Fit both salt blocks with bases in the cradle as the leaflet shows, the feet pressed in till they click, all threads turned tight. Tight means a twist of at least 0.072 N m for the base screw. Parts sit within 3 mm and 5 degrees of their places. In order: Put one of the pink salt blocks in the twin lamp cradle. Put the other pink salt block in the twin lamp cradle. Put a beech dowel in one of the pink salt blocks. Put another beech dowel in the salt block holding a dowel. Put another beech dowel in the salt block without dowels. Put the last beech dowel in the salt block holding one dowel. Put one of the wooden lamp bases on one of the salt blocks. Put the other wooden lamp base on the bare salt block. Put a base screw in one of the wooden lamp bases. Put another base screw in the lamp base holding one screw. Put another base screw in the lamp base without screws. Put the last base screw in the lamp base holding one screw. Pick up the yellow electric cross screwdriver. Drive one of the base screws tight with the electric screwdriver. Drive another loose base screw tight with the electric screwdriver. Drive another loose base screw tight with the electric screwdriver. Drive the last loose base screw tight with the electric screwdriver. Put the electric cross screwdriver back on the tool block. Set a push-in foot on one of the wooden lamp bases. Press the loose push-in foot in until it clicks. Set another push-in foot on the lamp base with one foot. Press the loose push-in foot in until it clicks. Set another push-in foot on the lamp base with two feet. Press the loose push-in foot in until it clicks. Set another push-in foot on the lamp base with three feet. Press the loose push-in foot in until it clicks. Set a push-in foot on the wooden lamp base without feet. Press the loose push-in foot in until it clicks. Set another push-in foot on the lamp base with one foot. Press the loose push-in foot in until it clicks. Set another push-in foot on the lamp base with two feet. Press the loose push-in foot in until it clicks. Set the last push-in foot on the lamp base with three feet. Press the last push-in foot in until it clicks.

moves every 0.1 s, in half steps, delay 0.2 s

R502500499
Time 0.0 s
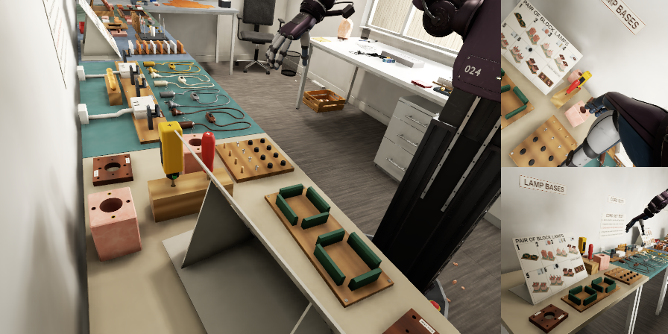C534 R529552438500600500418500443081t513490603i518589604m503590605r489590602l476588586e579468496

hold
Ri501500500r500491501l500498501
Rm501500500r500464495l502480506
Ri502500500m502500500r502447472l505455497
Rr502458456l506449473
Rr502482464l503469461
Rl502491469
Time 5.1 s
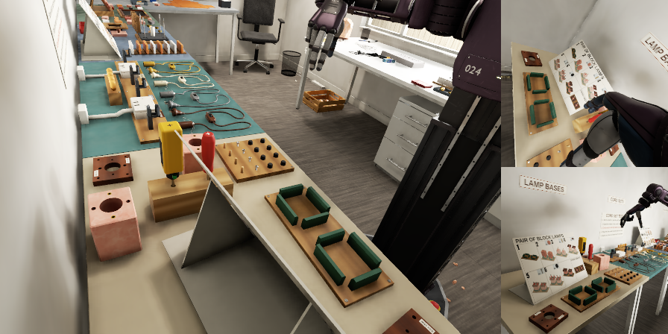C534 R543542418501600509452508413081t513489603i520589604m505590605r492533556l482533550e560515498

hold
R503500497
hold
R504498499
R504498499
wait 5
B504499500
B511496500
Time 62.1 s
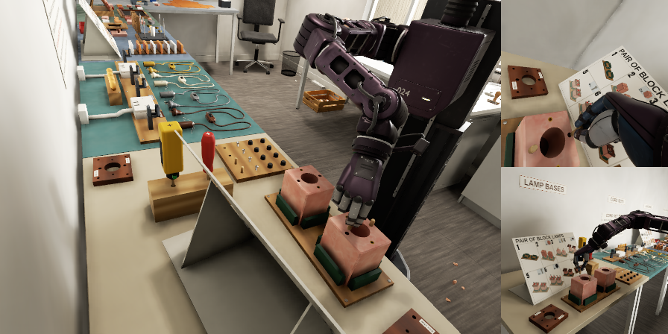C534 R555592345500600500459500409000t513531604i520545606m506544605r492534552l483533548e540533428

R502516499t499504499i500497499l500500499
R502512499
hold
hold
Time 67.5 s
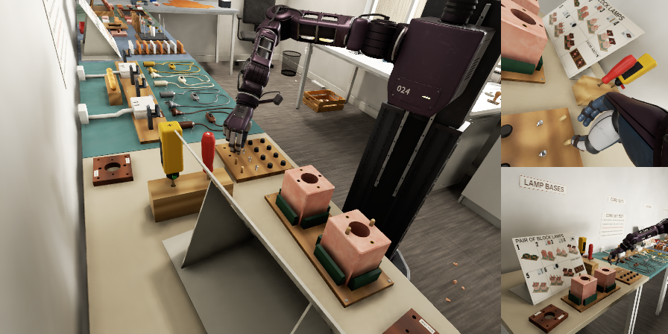C534 R501612428500600500459500409022t513522605i519557606m506557605r492534555l482532550e526540508

R502532501
R502514499
R502502499
hold
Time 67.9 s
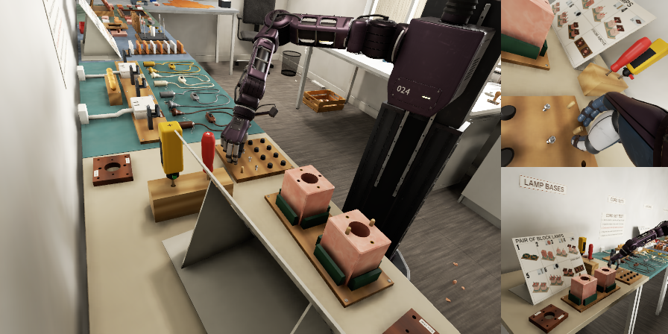C534 R500621430500600500459500409022t513522605i519557606m506557605r492534555l482532550e525544507

hold
R501500498t500506500i500494500m499494500
hold
Rt500506500i500493500m500494500
Rt500506500i500493500m500494500
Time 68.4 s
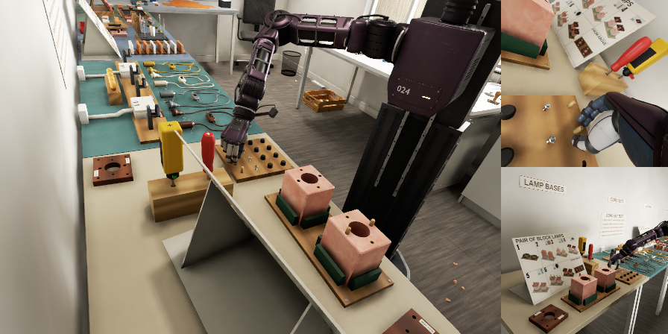C534 R500621430500600500459500409020t513523605i520555606m506555606r492534555l482532550e525544507

Rt500506500i500493500m500494500
Rt500506499i500493499m500494499
Rt500505499
Rt500505498m500498499l500500499
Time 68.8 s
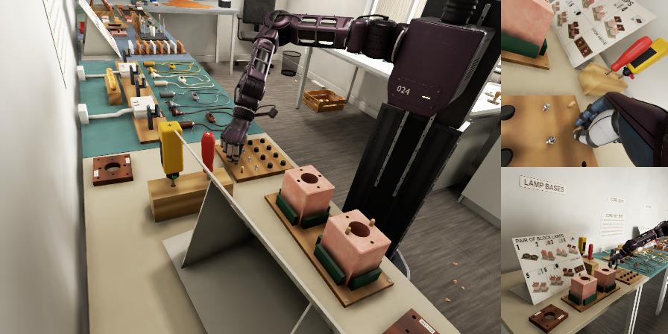C534 R500621430500600500459500409004t513531605i520547606m505547606r492534555l482532550e525544506

Ri499498499m500499499r500500498l501501498
hold
Rr500500498l500501498
R502496499
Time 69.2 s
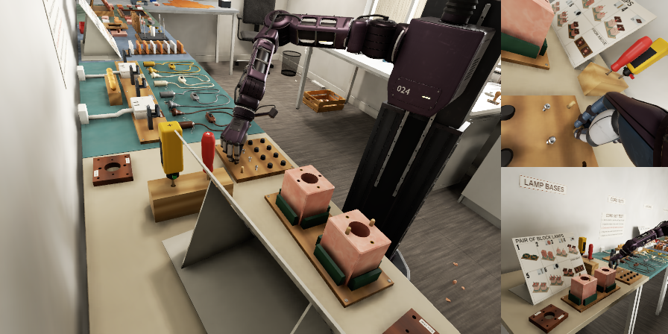C534 R500621430500600500459500409000t513532605i520544606m505546606r492534554l482533549e525544506

R502484499
R503466497
R507446496
R514430492
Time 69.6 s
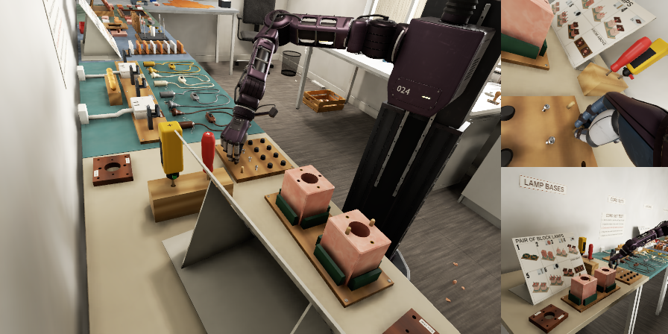C534 R500620430500600500459500409000t513532604i520545606m505546605r492534553l482534547e525544507

R529416477
R548412464
R565420450e495470483
R577434443e488468466
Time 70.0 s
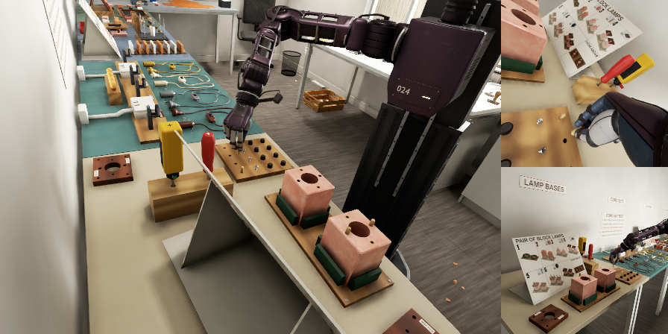C534 R502607428500600500459500409000t513532604i520545606m505546605r492534553l482534547e526540510

R586446436e484468452
R589458433
R592466430
R594476428
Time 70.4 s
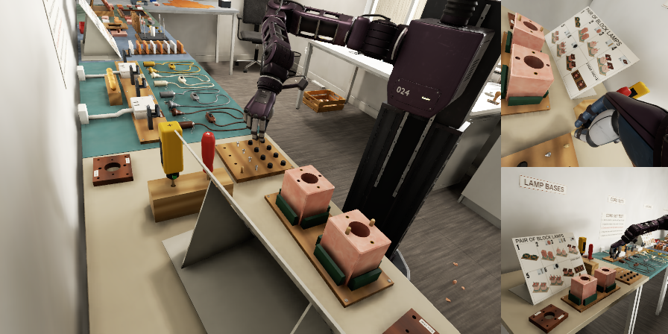C534 R516594417500600500459500409000t513532604i520545606m505546605r492534553l482534547e524534504

R596484427
R594492430e494486398
R588500436e502492396
R577510443e506498405
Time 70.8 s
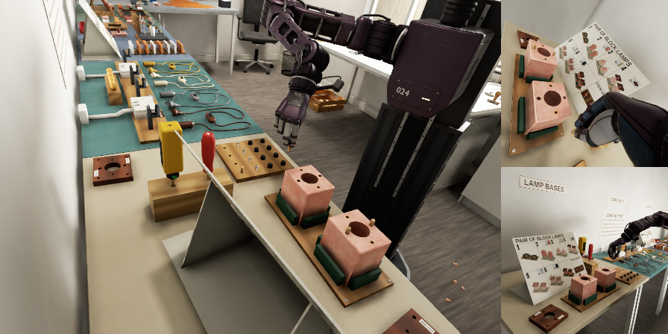C534 R534588403500600500459500409000t513532604i520545606m505546605r492534553l482534547e521531486

R555520459
R531524479t501504499m500498499r499500499
R512516492
R504506499
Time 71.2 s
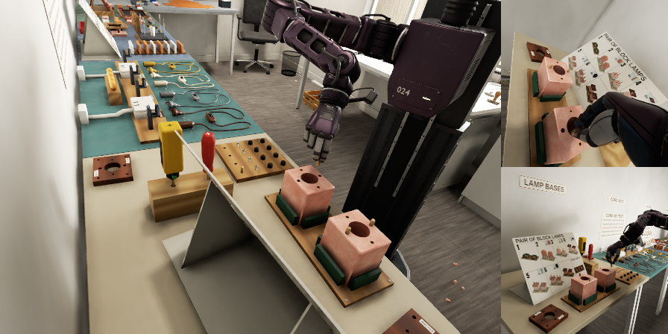C534 R549590391500600500459500409000t513532604i520545606m505546605r492534553l482534547e521530467

hold
R504500499
hold
R504504499
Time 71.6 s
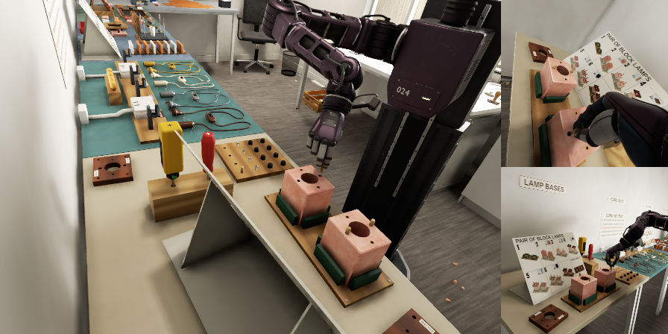C534 R550592390500600500459500409000t513532605i520545606m505546605r491534552l482534547e521532465

R504510499
R504516499
R502516499
R502512499
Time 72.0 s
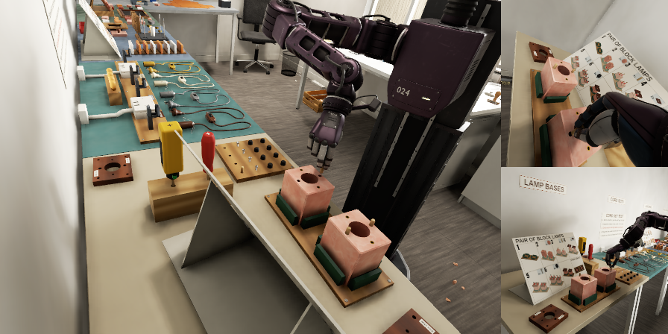C534 R551593390500600500459500409000t513532605i520545606m505546605r491534552l482534547e521532465

hold
hold
hold
R504508499
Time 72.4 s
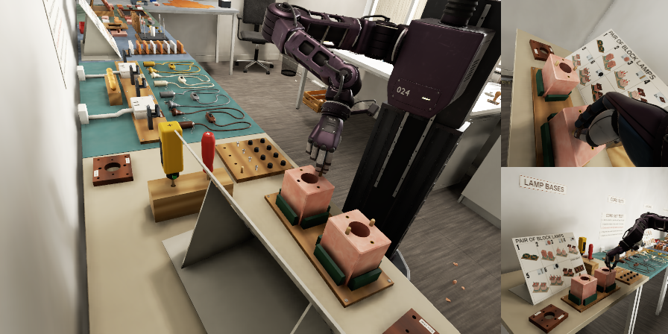C534 R551596390500600500459500409000t513532605i520545606m505546605r491534552l482534547e521534465

R502516499
R502514499
hold
hold
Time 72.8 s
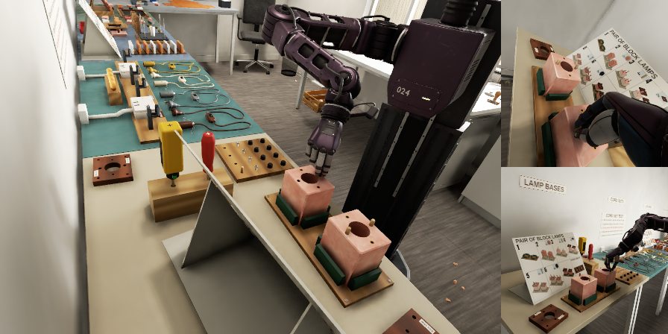C534 R551598390500600500459500409000t513532605i520544606m505546605r491534552l482534547e521535464

hold
hold
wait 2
R503500497
hold
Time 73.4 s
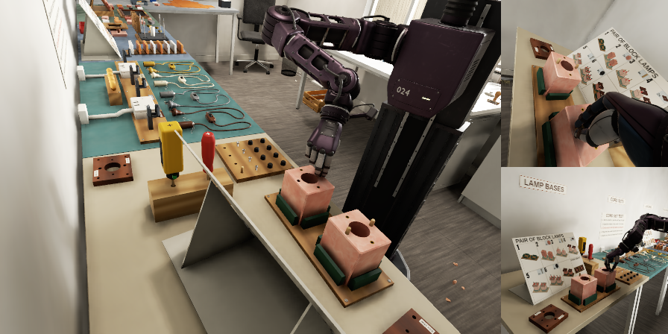C534 R551598390500600500459500409000t513532605i520544606m505546605r491534552l482534547e521536464

hold
hold
Rt501502500i500499500m500499500
Rt500501500i500501500m500500501
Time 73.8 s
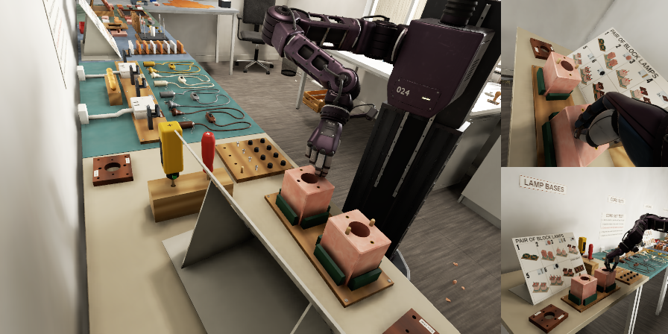C534 R551598390500600500459500409000t513532605i520544606m505546605r491534552l482534547e521536464

Rt500498500i500502500m500503500
Rt500496500i500505500m500505500
Rt500490499i500512500m500511499r500500501l500500501
Rt500492499m500509500r500500502
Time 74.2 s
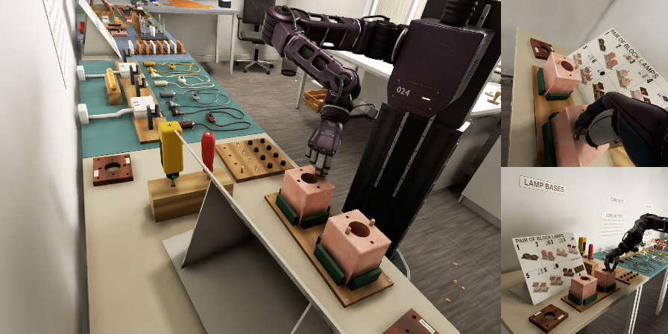C534 R551598390500600500459500409004t513530605i520545606m505547605r491534552l482534547e521536464

Rl500500501
Rt500499500r500500502l500500501
hold
hold
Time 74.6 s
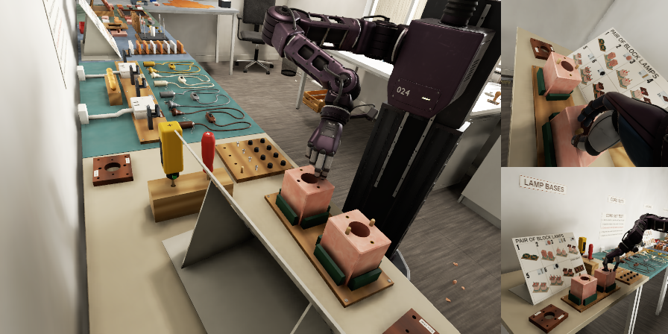C534 R551598390500600500459500409022t513522604i520556606m505557605r491534553l481534548e521536464

R502492499r500500501l501500501
R501478502
R495472505
R483478513l500499500
R465490522e494488543
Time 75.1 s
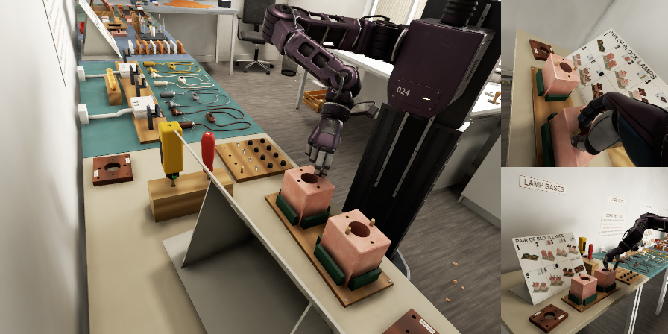C534 R550596390500600500459500409022t513522604i520557606m505557605r491534555l482534549e521535464

R442500537l500499501e491494571
R424506547e494500583
R416514555e497506592
R412520556
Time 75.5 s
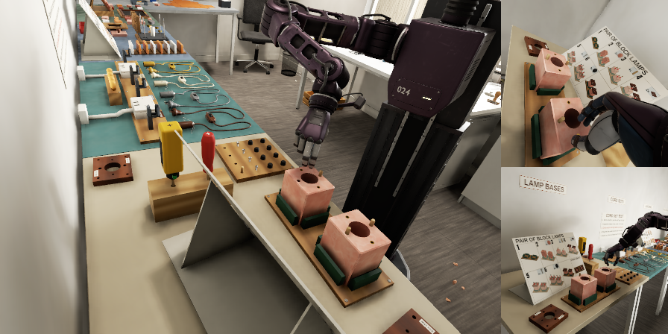C534 R544594394500600500459500409022t513522604i520557606m505557605r491534555l482533550e520533473

R412526556
R411534554
R415540553
R420548550
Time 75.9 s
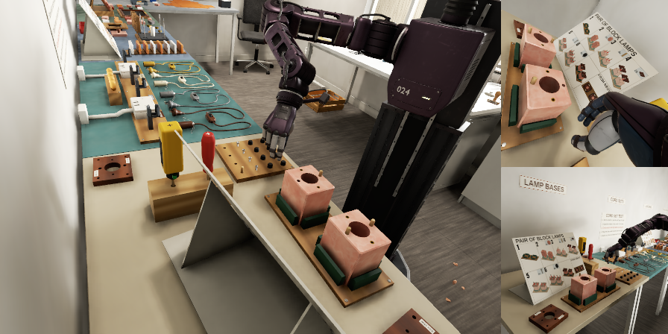C534 R524599407500600500459500409022t513522604i520557606m505557605r491534555l482532550e521535490

R428558545
R444566537
R465568522e499522498
R482560511e498516492
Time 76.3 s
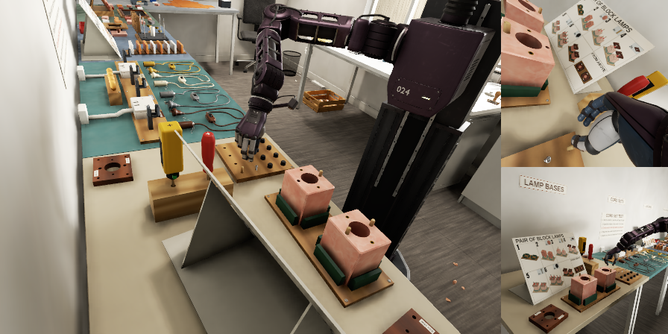C534 R508609416500600500459500409022t513522604i520557606m505557605r491534555l482532550e522539499

R495546504
R500530500
hold
R502502499
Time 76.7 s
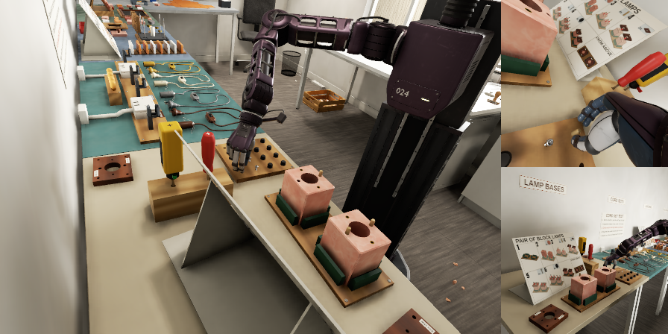C534 R505620419500600500459500409022t513522604i520557606m505557605r491534555l482532550e522543498

hold
hold
R504498501t500505500i500494500m500495500
hold
R502498501t500505500i500494500m500495500
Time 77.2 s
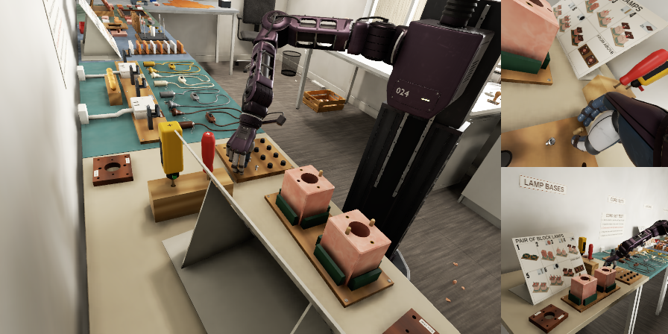C534 R505621419500600500459500409022t513522604i520557606m505557605r491534555l482532550e522544497

Rt500504500i500494500m500495500
Rt500504500i500494500m500495500
Rt500504500i500493500m500495500
Rt500505500i500494499m500495500
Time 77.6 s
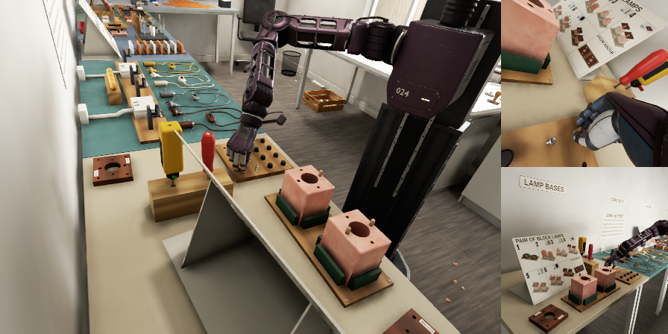C534 R505621419500600500459500409008t513528605i520549606m505550605r491534555l482532550e522544498

Rt500505500m500495500
Rt500503499m500499499l501500499
Rt500504498i499498499m500499498r500500498l501501498
hold
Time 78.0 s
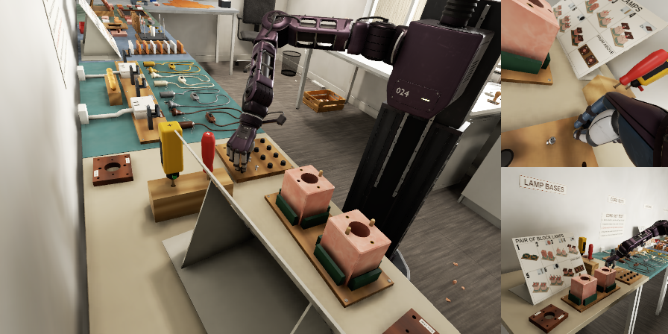C534 R505621419500600500459500409001t513531605i520543605m506545606r491534555l482532550e522544498

R502498499r500500498l500500498
R502484499r500500498l500500498
R502468499
R505448496
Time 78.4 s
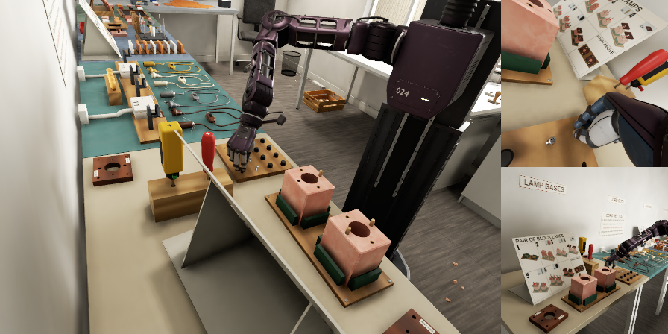C534 R505621419500600500459500409001t512531604i520543605m506546605r491534553l482533548e522544498

R510432493
R521416479
R534410465e499460490
R549414447e494460473
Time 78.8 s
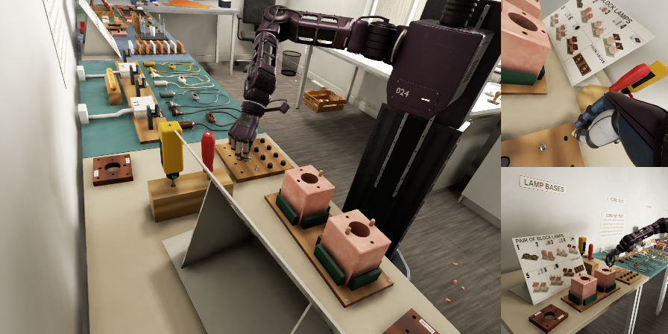C534 R506610418500600500459500409001t512531604i520543605m506546605r491534552l482533547e523540500

R559426436e492464457
R567442427e491472438
R571454422e493474423
R575468419e496478412
